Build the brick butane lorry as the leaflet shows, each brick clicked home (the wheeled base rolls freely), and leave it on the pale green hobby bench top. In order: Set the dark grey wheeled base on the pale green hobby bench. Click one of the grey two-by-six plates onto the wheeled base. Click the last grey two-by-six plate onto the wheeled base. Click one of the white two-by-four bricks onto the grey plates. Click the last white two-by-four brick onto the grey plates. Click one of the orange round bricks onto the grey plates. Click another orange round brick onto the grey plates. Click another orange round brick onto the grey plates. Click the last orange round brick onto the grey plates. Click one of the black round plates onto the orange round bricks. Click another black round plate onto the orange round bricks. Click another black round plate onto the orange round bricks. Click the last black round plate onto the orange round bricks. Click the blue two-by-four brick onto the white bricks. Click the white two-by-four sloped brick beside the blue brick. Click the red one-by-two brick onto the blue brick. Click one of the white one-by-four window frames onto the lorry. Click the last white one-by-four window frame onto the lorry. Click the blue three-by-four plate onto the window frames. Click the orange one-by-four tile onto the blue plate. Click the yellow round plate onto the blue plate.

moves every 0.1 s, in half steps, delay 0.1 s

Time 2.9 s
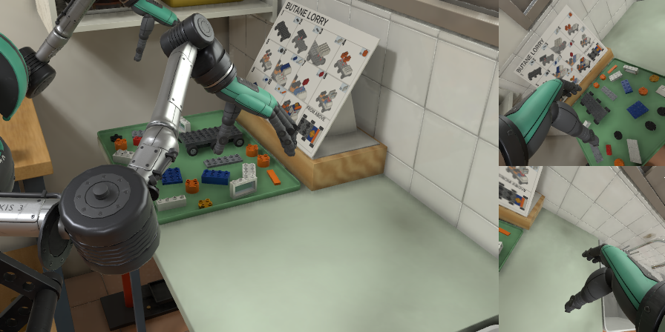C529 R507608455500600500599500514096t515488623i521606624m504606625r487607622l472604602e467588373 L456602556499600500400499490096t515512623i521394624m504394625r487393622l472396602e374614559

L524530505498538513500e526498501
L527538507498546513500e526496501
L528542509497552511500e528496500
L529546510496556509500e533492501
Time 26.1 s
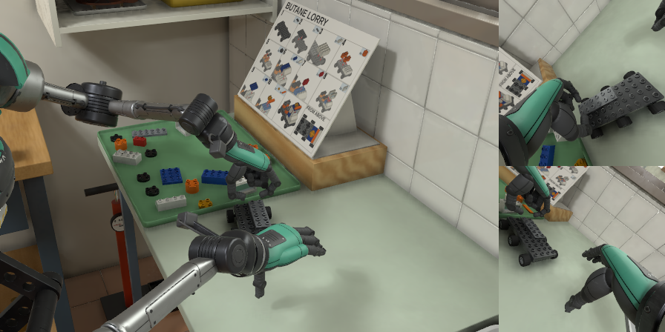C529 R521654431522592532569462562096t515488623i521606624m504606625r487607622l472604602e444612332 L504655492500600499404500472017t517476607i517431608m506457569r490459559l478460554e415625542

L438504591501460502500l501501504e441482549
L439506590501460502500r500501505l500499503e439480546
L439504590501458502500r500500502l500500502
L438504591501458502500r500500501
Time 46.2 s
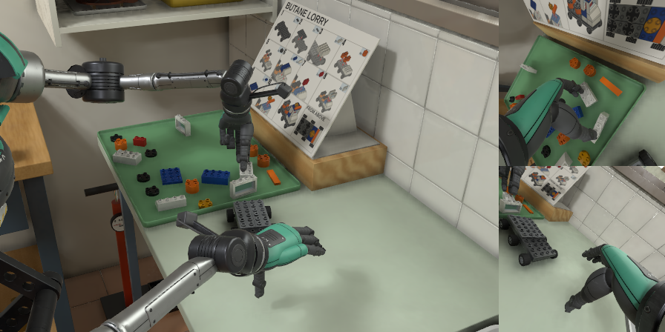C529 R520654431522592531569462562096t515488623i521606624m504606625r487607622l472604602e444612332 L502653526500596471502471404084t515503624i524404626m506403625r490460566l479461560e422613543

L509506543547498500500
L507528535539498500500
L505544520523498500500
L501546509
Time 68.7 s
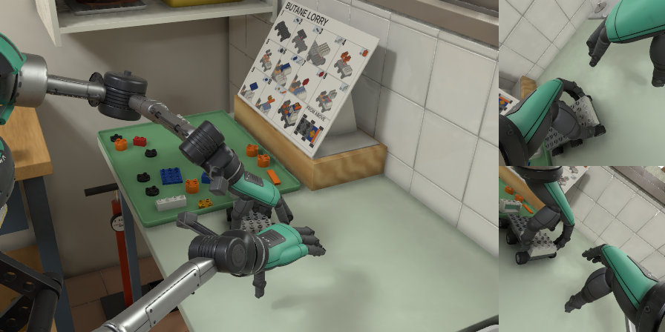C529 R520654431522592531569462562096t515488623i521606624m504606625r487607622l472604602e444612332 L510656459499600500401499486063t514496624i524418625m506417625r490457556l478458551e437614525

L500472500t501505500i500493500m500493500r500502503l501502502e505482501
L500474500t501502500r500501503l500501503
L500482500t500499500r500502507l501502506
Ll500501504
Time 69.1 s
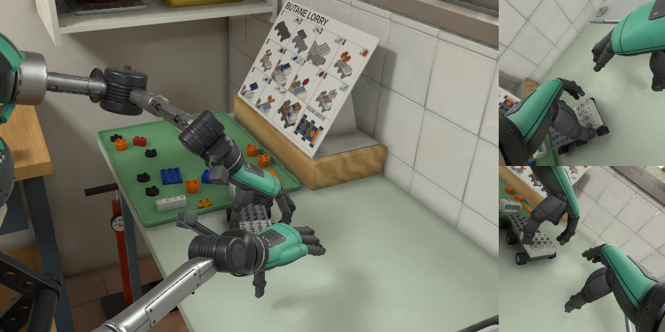C529 R520654431522592532569462562096t515488623i521606624m504606625r487607622l472604602e444612332 L510651458499600500401499486072t515498624i524411625m506411625r490458560l478459554e438611525

Lt500498500r500500504
Lr500500502l500500502
Lr500500502
hold
Li500499500m500501500
Lt500503501i498495501m499512498
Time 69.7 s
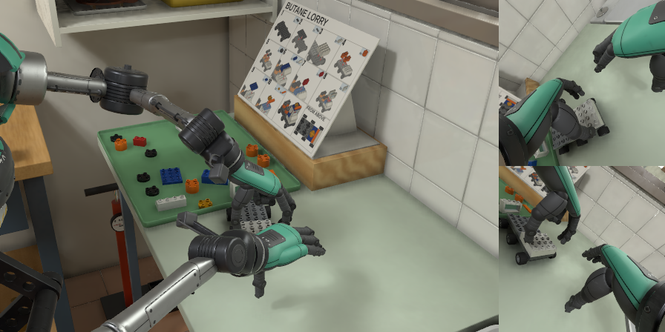C529 R520654431522592532569462562096t515488623i521606624m504606625r487607622l472604602e444612332 L510651458499600500401499486071t515496624i524411625m506411625r490459565l478460558e438611525

Lt500509500i495489500m498531483l501500501
Lt500513499i494487499m499542461
Lt500512498i494490497m501531456r500501501
Lm501514469l500501501
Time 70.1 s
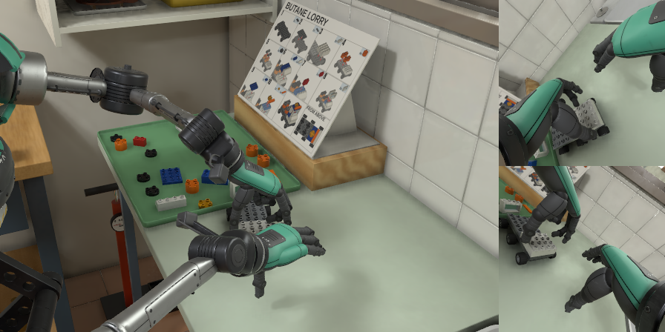C529 R520654431522592532569462562096t515488623i521606624m504606625r487607622l472604602e444612332 L510651458499600500401499486068t515507624i518398625m505450597r490459565l479460559e438611525

Lm501503487
Lm500501495
hold
L496496505t500490501i499503500
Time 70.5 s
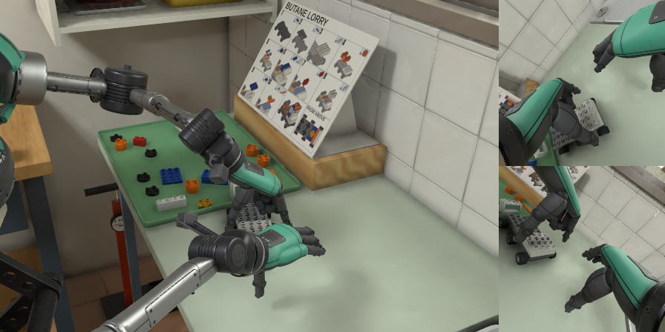C529 R520654431522592532569462562096t515488623i521606624m504606625r487607622l472604602e444612332 L510651458499600500401499486069t515512623i516399625m506457575r490460566l478461560e438611525

L490488515t500485501i499509500
L483482526t500484498i500509500
L478484537t500487492i500506499
L471490545t501487484i500507491
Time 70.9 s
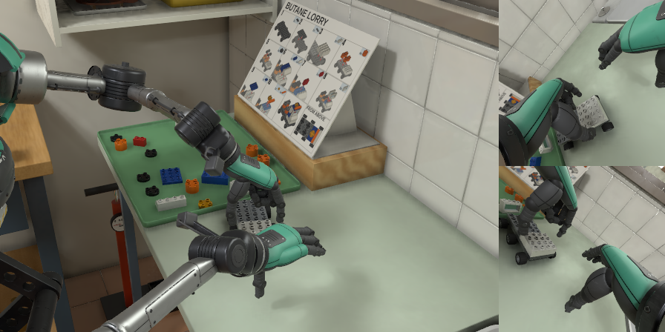C529 R520654431522592532569462562096t515488623i521606624m504606625r487607622l472604602e444612332 L507648463499600500401499486046t515494621i515409626m506457574r490460566l478461560e435610530

L466496555t501490486i500510485
L461500560500498500500t501490490i501511483
L459504564t501491496i502509489
L458506567t500494499i501506498e445490556
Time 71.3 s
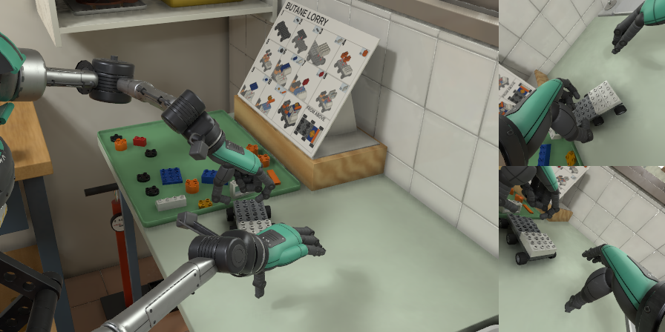C529 R520654431522592532569462562096t515488623i521606624m504606625r487607622l472604602e444612332 L499648475500600500401500485025t517480607i516423608m506457574r490460566l478461560e426610541

L458506567t500495499i500501500m500500499r500500499l501500499e441484556
L460506566500498500500t500503500i500501500m501500500r500499500l501500500
L459506564t500499500i500504499
L459506564
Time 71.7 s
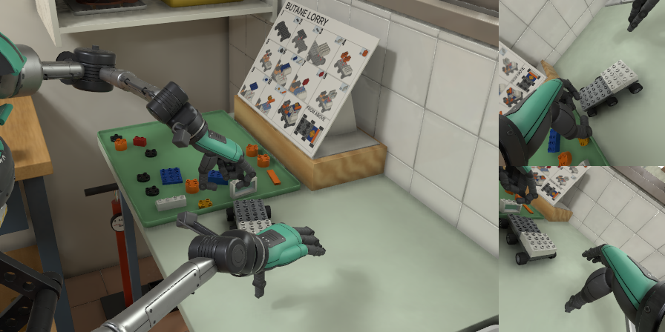C529 R520654431522592532569462562096t515488623i521606624m504606625r487607622l472604602e444612332 L491650489500600500401500484022t517479607i516426608m507457574r490460566l479461560e413608552

L458506567t500501500i500501499
L460506566t500499499i500503499m499500499r500500499l500500499
L459510564500498500500t500501500i500501500m499500500r500501500l500499500
L459512564t500498499i500503499m500500499r500500499l500500499
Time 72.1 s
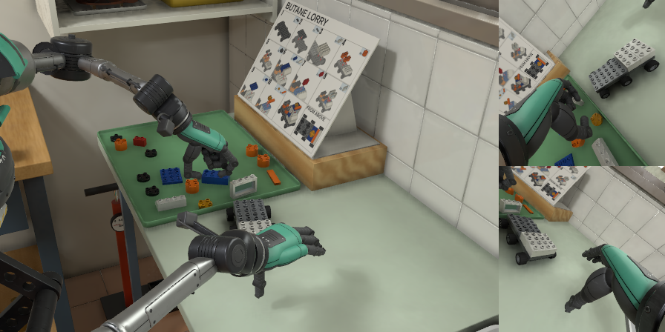C529 R520654431522592532569462562096t515488623i521606624m504606625r487607622l472604602e444612332 L482651503500600500401500483019t517477606i517430607m506457574r490460566l479461559e397603560

L459514564t500500501i500500501m500500501r500500501l500500501
L464520556t500499500
L473528541i500499500
L483532526
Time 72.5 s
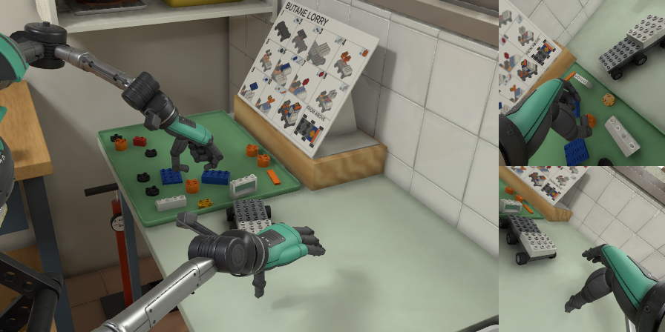C529 R520654431522592532569462562096t515488623i521606624m504606625r487607622l472604602e444612332 L475656514500600500401500483018t517476606i517430608m506457575r490460567l479461560e384598563

L490532518r500500499
L493530511
L496526505l500500499
L498520501
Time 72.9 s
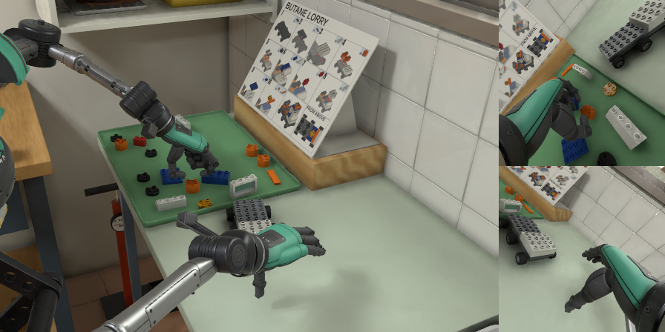C529 R520654431522592532569462562096t515488623i521606624m504606625r487607622l472604602e444612332 L473662516500600500401500483018t517476606i517430607m506457575r490460566l479461560e381597563

L500510500
hold
hold
L498506501t501499500i500501500
L497512502500498500500t501495500i500504500
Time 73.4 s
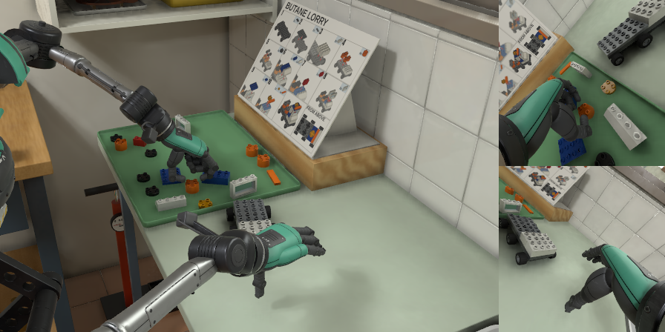C529 R520654431522592532569462562096t515488623i521606624m504606625r487607622l472604602e444612332 L473663517500600500401500483018t517476606i517430607m506457575r490460566l478461559e382598563

L497510502
Li500504500
L500500500i501504500
Lt500499500i501505500
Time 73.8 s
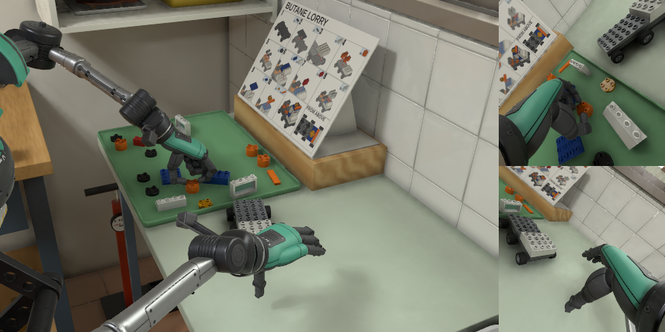C529 R520654431522592532569462562096t515488623i521606624m504606625r487607622l472604602e444612332 L473665517500600500402500482011t518471606i517434607m506457575r490460566l478461559e382598563

Lt500498500
Lt500497500i500504500
Lt500500499i500501499m500500499
Lt500498498i500503498m500500497r500500498l501500498
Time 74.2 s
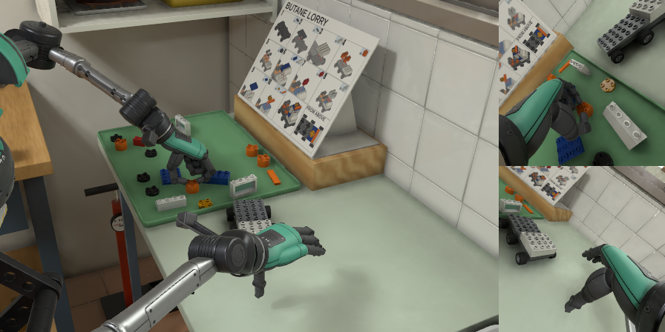C529 R520654431522592532569462562096t515488623i521606624m504606625r487607622l472604602e444612332 L473665517500600500402500482008t517470607i518438608m506457575r490460566l478461559e382598563

L502496499t500498499i500502499r500500497
L504482495m500500497r500500497l501500497
L512464488t500499500m500500497r500500497
L531460470500502500500m500500497r500499498l500499498
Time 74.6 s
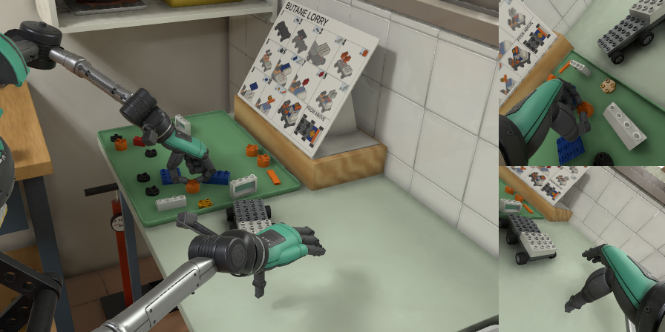C529 R520654431522592531569462562096t515488623i521606624m504606625r487607622l472604602e444612332 L473663516500600500402500482008t517470606i518438608m506457571r490460563l479461557e382598563

L551466449e569524487
L566472435500504500500
L572474429
L573478426498502501500
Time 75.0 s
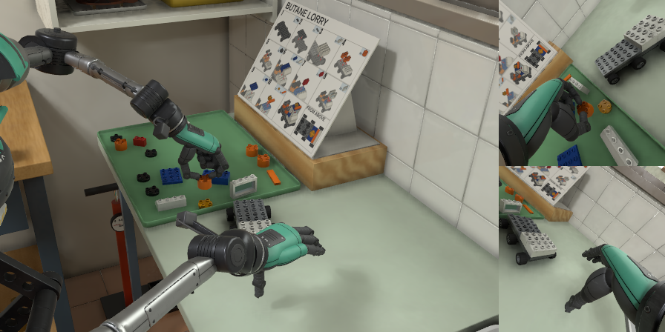C529 R520654431522592531569462562096t515488623i521606624m504606625r487607622l472604602e444612332 L482656508500600500401500484008t517470606i518438608m506457569r490459561l479460555e394602561

L573478426500502500500
L573478426500504500500
L571480427
L567486432499504498500
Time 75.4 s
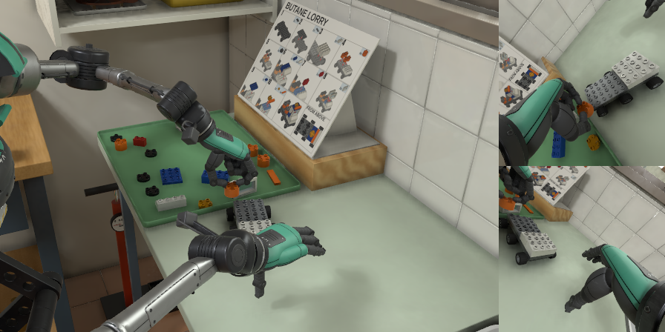C529 R520654431522592531569462562096t515488623i521606624m504606625r487607622l472604602e444612332 L500651491499600500401499486008t517470606i518438608m506457569r490459561l479460555e419609548

L557496440e560502448
L537510461t500499499i500503499m500499499r500500499
L518522483t500497499i500504499l500500499
L504522495t500498499m500499498r500499498
